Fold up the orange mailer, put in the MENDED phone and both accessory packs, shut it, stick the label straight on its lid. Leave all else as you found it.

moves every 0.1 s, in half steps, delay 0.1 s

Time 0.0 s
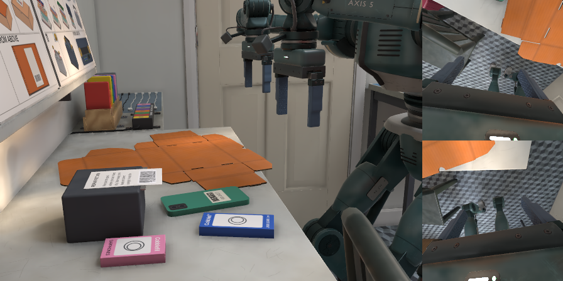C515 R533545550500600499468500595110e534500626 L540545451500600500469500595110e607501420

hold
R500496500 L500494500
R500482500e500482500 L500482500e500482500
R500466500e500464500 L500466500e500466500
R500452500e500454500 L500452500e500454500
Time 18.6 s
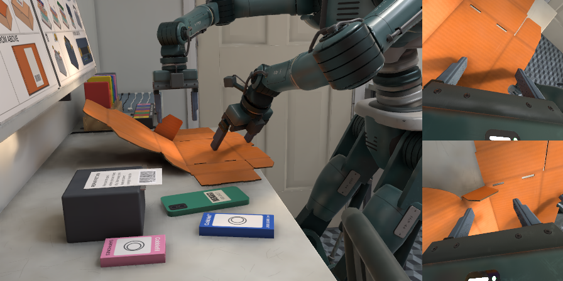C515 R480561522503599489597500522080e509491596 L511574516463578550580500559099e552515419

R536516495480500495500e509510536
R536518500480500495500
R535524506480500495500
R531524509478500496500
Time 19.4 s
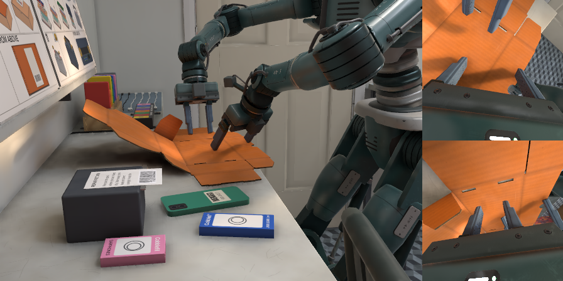C515 R494571525509591459597500522042e517501615 L511574516463578550580500559099e552515419

R512532508490500497500
R504524504
R500522500
R500530500
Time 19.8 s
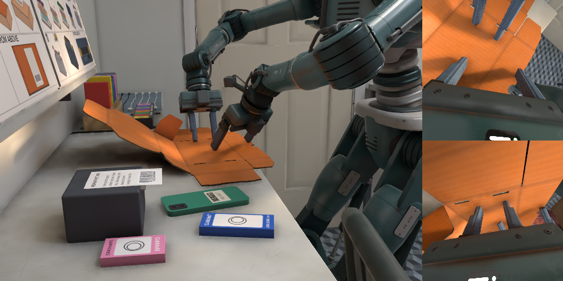C515 R496574526510588454597501522042e519503617 L511574516463578550580500559099e552514419

hold
L500524496
R502530501 L506506496
L514488498497498492460
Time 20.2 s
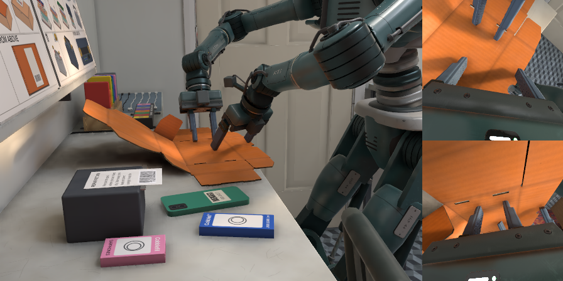C515 R496574526510588454597500522042e519503617 L511574516463578550580500559099e552514419

L520478496491502496460
L519474494485506504460
L521486490475510510460
L521496488470510512464e474480521
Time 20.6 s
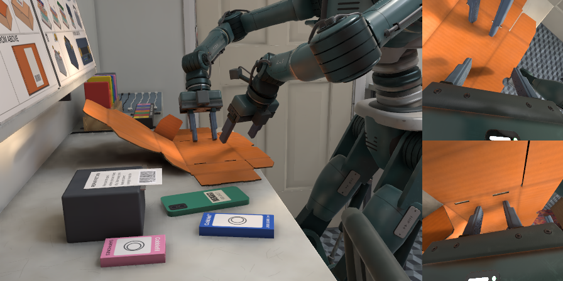C515 R496574526510588454597500522042e519503618 L516570515464583543582506557077e551512419

L520500487467512513500
L520500487464512514500
L522500486464512514500
L522500486466512514500
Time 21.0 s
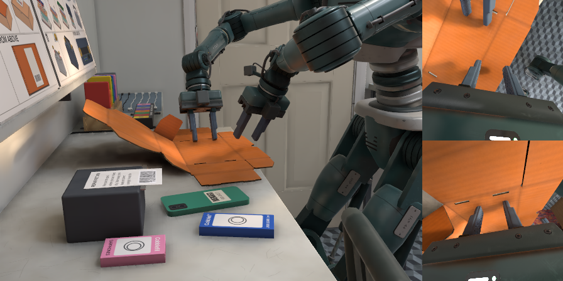C515 R496574526510588454597500522042e519503618 L521569513458587525585528546045e545508424

L521502486466512514500
L521502486466512514500
L522500486464512514500
L520500487467510513500
